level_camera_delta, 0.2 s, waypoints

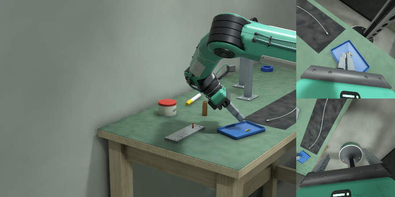R 763 288 1724, 0 100 0, 99 0 11, 110. L 302 554 1572, 68 72 -12, -14 -4 -99, 4. Camera 599, 0 29 96, 100 1 0

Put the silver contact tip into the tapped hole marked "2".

R501500500500500500500 L486471496495498524499
